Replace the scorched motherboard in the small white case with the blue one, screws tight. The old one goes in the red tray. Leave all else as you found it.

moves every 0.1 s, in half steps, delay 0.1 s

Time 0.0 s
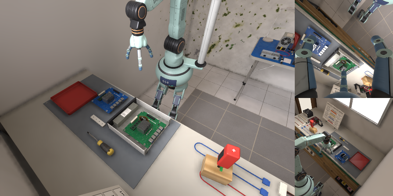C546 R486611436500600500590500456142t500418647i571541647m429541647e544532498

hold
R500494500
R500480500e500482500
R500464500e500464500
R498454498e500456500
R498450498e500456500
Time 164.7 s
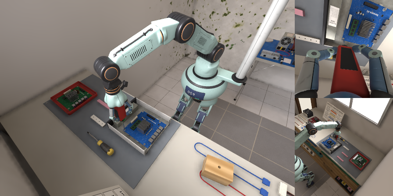C546 R464634358503600498560497420042t500475645i528516646m477517645e531559408

Rt501516493i469485485
R498514500t502516493
Rt502516493
R500514500t501516493
Rt501516493
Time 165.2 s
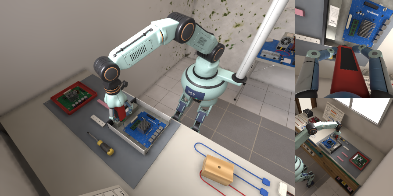C546 R463634358503600498560497420042t500475645i528517646m476516645e531559408

Rt502516493
Rt502516493
R500514500t502516493
Rt502516493
Rt502516494
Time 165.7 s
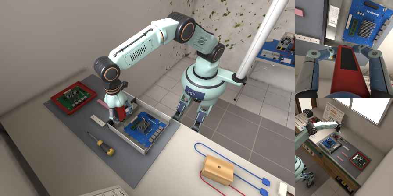C546 R464635358503600498560497420042t500475645i528517646m476516645e531559408

R498514500t502516494
Rt502516494
R500514500t502516493
Rt502516493
R500514498t502516493i469485485
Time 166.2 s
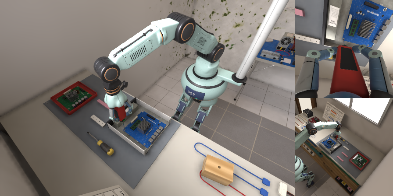C546 R464635358503600498560497420042t500475645i528517646m476516645e531559408

Rt502516494
R500514500t502516494
Rt502516494
Rt502516493
Rt502516493i468486485
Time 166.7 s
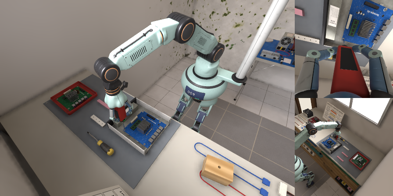C546 R464635358503600498560497420042t500475645i528516646m477517645e531559408

Rt502516493i467487485m521487490
Rt502516494i466489485m520485490
Rt502516494i464490485
Rt502516494m519483490
Rt502516493i463492484
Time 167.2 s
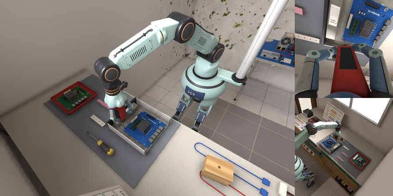C546 R463635358502600497562497421042t500475645i531514646m480520645e531559408

Rt502516493m518482489
Rt502516493m518481489
Rt502516493i462493484
Rt502516493m518481489
R500510500502498498500t502516493i462494484m518480489
R500504500502490498500t502516493
R500500500502482498500t502516493
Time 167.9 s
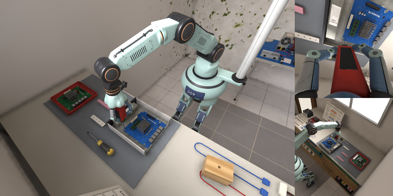C546 R463635358502600498565497424042t500475645i530515646m479518645e531559408

R500496500500474498500t502516493
R500496500500470500500t502516493
R498496500500468500500t502516493i465489483m523484488
R498496498500468500500t502516493i466486482m526486487
R500496500500468500500t502516493i468484481m528488487
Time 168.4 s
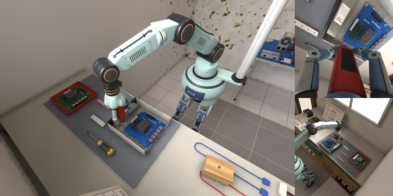C546 R463635357503600499583497445042t500475645i522521646m471512646e531560408

R500496500502476500500t502515493i471483483m530491487
R500498500t501515493i473482484
R500500500500498500500t501515494i474482485m531492487
Rt501516494m531493487
Rt501516493i474482485
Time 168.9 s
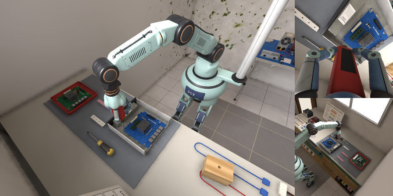C546 R463635357503600500590497457042t500474646i522520646m471512646e531560407

R500496500
R502494500t501516493i474482485m531494487
R502494500
hold
hold
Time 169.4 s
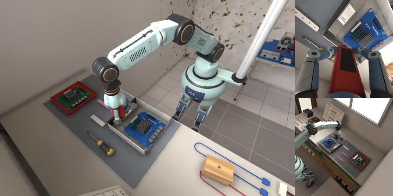C546 R463634357503600500590497457042t500474646i524518646m473514646e531560407

R500484500t501516493i473482485m530493487
R503468505500502500500
R521466528500512502500
R541474554500524500500
R554482569500530500500
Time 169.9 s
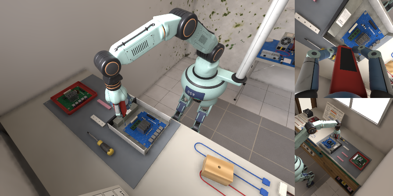C546 R466629361503600500587498451042t500474646i526517646m474515646e533555410

R558492572500530500500
R560496574500530500500
R558498574500530500500
R554498569502528500500
R546500559502524500500t501516493m528493487
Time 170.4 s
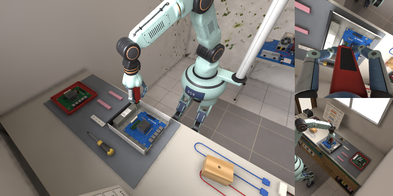C546 R482628381502600498570498428042t500474646i526517646m475515646e549535423

R530512538500518500500
R512522514500512498500
R503516505
R500504500502502500500
hold
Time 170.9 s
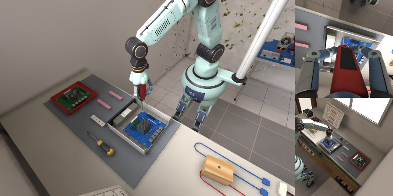C546 R488631388502600499560498420042t500474646i527516646m476516646e554530427

R500498500500500500500
R500498500
hold
hold
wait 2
R502502498
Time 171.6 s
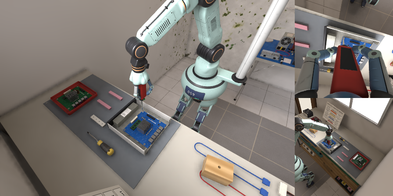C546 R488631388502600499560498420042t500474646i527516646m476516646e554530427

R503508496t501515494m526492488
R503512496t501515494
R502514498t501515493
R500514500t501515493
R500514500t501515493
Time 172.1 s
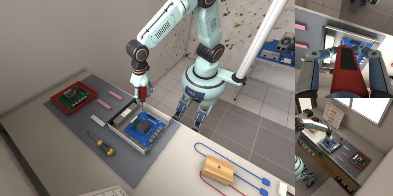C546 R488634387501600499560498420042t500474645i527517646m476516646e554531427

R500514500t501515494
hold
Rt501515495i469485485m525491489
Rt501515495
Rt501515495
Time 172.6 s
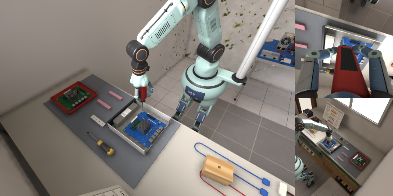C546 R488634387501600499560498420042t500475645i528517646m476517646e553531426

Rt501515494
Rt501515494
R502514500t501515494
Rt501515494
Rt501515494m524490489
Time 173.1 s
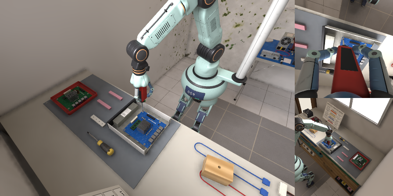C546 R489635387501600499560498420042t500475645i528517646m476517646e553531426

Rt501515494
Rt501515494i469485484
R500514502t501515494
Rt501515494
Rt501514494
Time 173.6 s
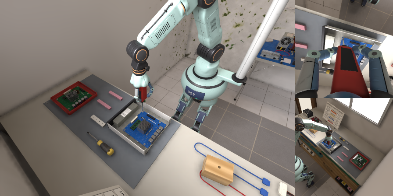C546 R488635388501600499560498420042t500475645i527517646m476516646e553531426

Rt501514494
Rt501515494
Rt501515494m525491489
R500512500t501515494
Rt501514494
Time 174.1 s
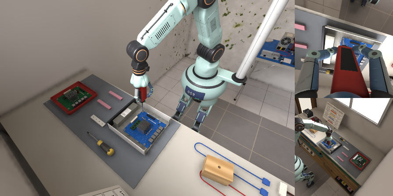C546 R488635388501600499560498420042t500475645i527517646m476516646e553531426

Rt501514494i469485485
R502512500t501514494
Rt501515495
R500512500t501514495
Rt501514495
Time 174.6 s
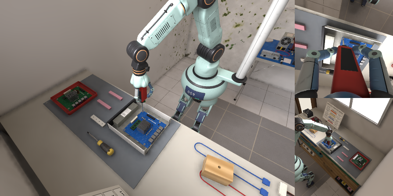C546 R489635388501600499560498420042t500475645i527517646m476516646e553531426

Rt501515494
R500512500t501515494
Rt501515494m525490489
Rt501515494
Rt502515494m524489489
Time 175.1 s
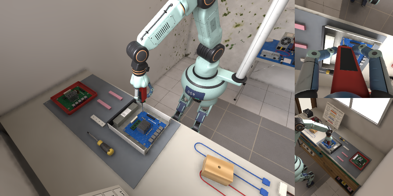C546 R488635387501600499560498420042t500475645i528516646m477518646e553532426

Rt502515494i467487485m523488489
Rt502515494i466489484m522486489
R504512503t502515494i465490484m521485489
Rt502515494i463491484m520484489
Rt502515494i463492484m519483489
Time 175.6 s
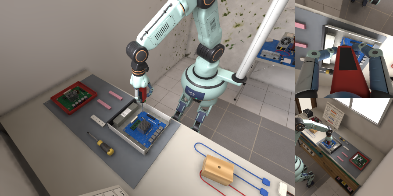C546 R488636387501600498561498421042t500475645i531513646m480520645e553532426

R504508503500498498500t502515494i462493484m519482489
R504504503500488498500t502515494
R504500503500480498500t502515494i462493484m519482489
R502496500500474500500t502515494m520483488
R500494500500472500500t502515494m522484488
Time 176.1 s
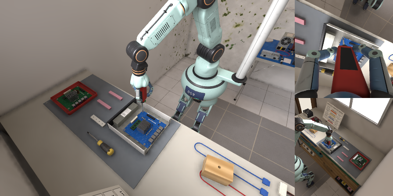C546 R488635388502600499572498430042t500475645i528517646m477517646e553532426

R500496500500468500500t502515494
R500496500500466500500t502515493i467487483m526488487
R500496500500466500500t502515494i468484482
R500496502500476500500t501515494i470483483m530491487
Rt501515494i472483484m530492487
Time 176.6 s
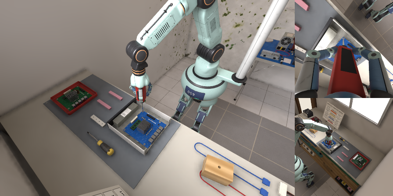C546 R488635387502600499589498455042t500474646i522520646m472512646e553532426

R500498500t501515494i473483485
Rt501515494m530493487
hold
R500496500
R500494500t501515494i473483485m530493487
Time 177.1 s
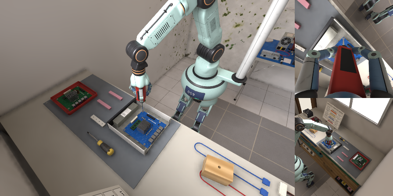C546 R488635388502600499590498457042t500474646i523519646m472513646e553532426

hold
hold
R500482500t501515493i473482485m530494486
R505468497500502500500
R526466480500516500500
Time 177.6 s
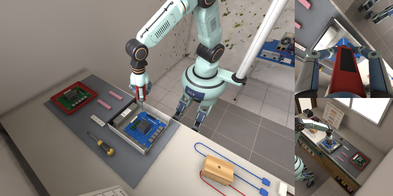C546 R488632387502600499590498457042t500474646i525518646m474514646e554531427

R552474461500530498500
R568484449500536498500
R571494446500536498500t501515494m527493488
R571498444498536498500
R566502449498534500500
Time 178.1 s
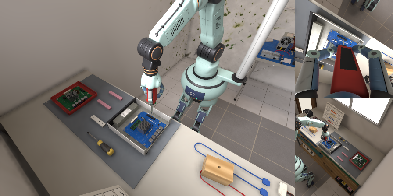C546 R504627375502600499574498433042t500474645i527516646m475516646e561528426

R545512468500528500500
R526522482500520498500
R509518494498510498500
hold
hold
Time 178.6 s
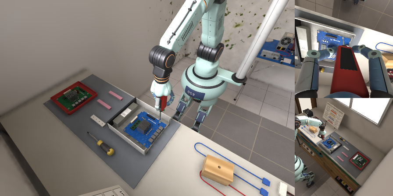C546 R512631369502600498560497420042t500474645i527516646m476516646e564528424

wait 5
Rt501515494m526492489
Rt501515494
Rt501515494
Rt501515494
R500500500t501515494i470485484
R500504500t501515494
R500508502t501515494
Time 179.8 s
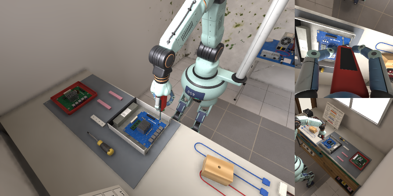C546 R512632369502600498560497420042t500474645i527517646m475516646e564528424

R500512502t501515494
R502514500t501515494
R502514500t501515494
R500514500t501515494
R500514502t501515494
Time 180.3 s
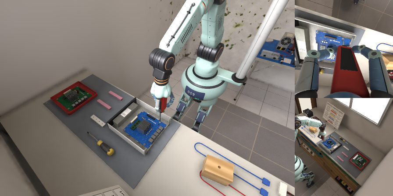C546 R512634369502600498560497420042t500474645i527517646m475516646e563528423

Rt501515494
Rt501514494
Rt501514494
Rt501514495
R500514500t501514495
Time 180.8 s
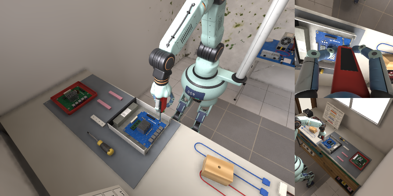C546 R512635369502600497560497420042t500475645i527517646m476516645e563528423

Rt501514495
R500514500t501514495
Rt501514494
Rt501514494
Rt501514495
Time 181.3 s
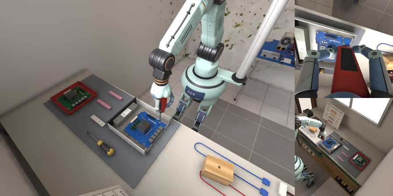C546 R512635369502600497560497420042t500475645i527517646m476516645e563528423

R502514500t501514495
Rt501514495
R500514502t501514495
Rt501514495
R500514500t501514495
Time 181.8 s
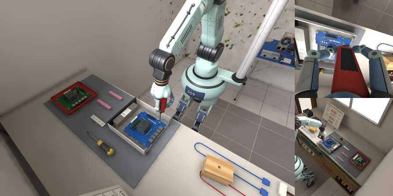C546 R512635369502600497560497420042t500475645i527517646m476516645e563528423

Rt501514494
Rt501514494
Rt501514495
Rt501514495i469484484
Rt501514495
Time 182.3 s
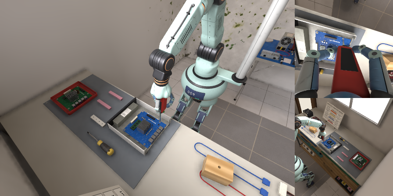C546 R512635369502600497560497420042t500475645i527517646m476516645e563529423

R502514502t501514495
Rt501514495
R500514500t501514495
Rt501514494
Rt501514494m525491489
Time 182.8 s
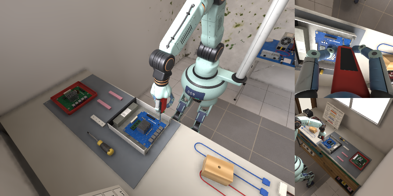C546 R512636369502600497560497420042t500474645i529516646m477518645e563529423

Rt501515494i467487484m523489489
Rt502514495m522486489
Rt502514495i464490484
Rt502514495m520483490
Rt502514495i463491484
Rt502514495m520483489
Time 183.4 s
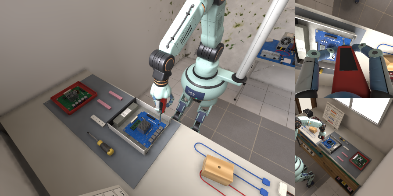C546 R512636369502600497562497421042t500475645i531514646m480520645e563529423

R504514503t502514495i463492484m520482489
Rt502515494
R504510503502502498500t502515494i462493483m520481488
R502506502502492498500t502515494
R502502502502482498500t502515494i462493483m520481488
R502498502502476498500t502515494
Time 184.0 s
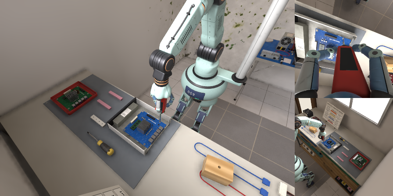C546 R512636369502600498567497426042t500475645i530516646m478518646e563529423

R500498502502472498500t502515494
R498498502500470498500t502515494
R498498502500468500500t502515494i466487482
R498498502500466500500t502515494i467485481m528489487
R500498500500472500500t501515494i469483482m530491487
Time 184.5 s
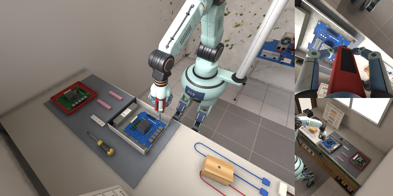C546 R512635369503600499586497449042t500474646i521520645m471511646e563529423

Rt501515494i472483483m531492487
Rt501515494i473483484m531493487
hold
Rt501515494i474483485m531494487
R500498502502496498500
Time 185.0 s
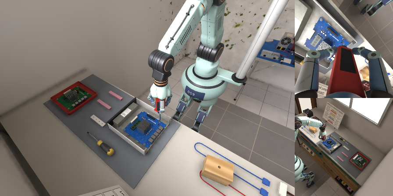C546 R512635369503600499590497457042t500474646i522519646m471512646e562529422

R500498502502488498500
R500498500500482500500t501515494i473482485m531494487
R500498500500482500500
R500498500500486500500t501515494i474480484m532496487
R500498500500490500500t501515494i474478483m533497487
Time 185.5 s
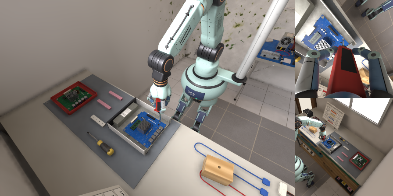C546 R512635369503600500594497467042t500474646i522520646m471511646e562529422

Rt501515494i475478484m533498487
Rt501515494i476477485m533499487
hold
Ri477476485m534501487
R500494500
R500492500500494500500
Ri477475484
hold
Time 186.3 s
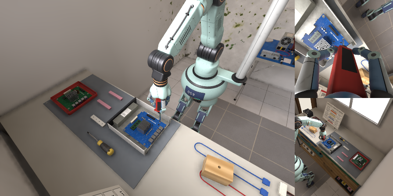C546 R512635369503600500595497470042t500474646i522520646m471512646e562529422

Rt500516493i478474484
hold
R502494502500494500500i478473484m533502487
R500498502500486500500
R500500500500480500500i479472484
R500498500502478500500
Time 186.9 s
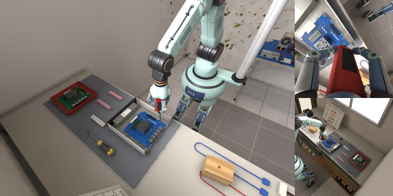C546 R512635369503600500597497475041t500474646i523520646m472511646e562529422

R502498502502482500500
R502500502500490500500i470479483m524494489
hold
hold
Ri470480483m524494489
R500498502
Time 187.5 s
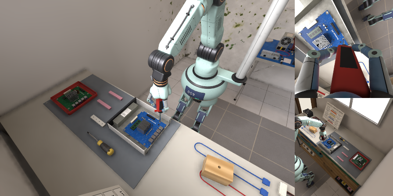C546 R512635369503600500599497485042t500474646i530514647m479517645e562529422

R500494502t501517493i469481483m523493489
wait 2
R502496500502506498500
R502500500502514498500t501516493i469482483m523493490
R500502500502518500500
R500502502500518500500
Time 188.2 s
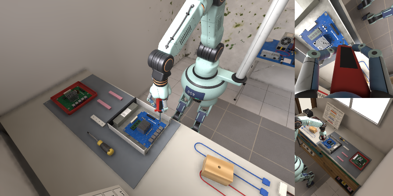C546 R512635369503600500597497478042t500474646i530515647m478517645e562529422

R502502502500518498500t501516493i468483483m522492490
R502500500502518498500
R502498500502520500500
R502498500500518500500t501516493i468483483m522492490
Rt501516493i467484483m521490490
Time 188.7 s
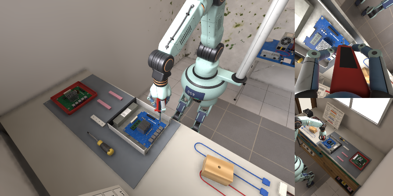C546 R512635369503600499592497461042t500474646i531514647m479517645e562529422

R502498502502504498500t501516493i466486483
Rt502516494m519489491
Rt502516494
Rt502516493m519488490
R502496502t502516493i465487483
R502494502t502516493
Rt502516493i465488483m519487490
Rt502516493
Rt502516493
Rt502516493i464488482
Rt502516493i464489482m519487490
R502496502502512498500t502516493m519486490
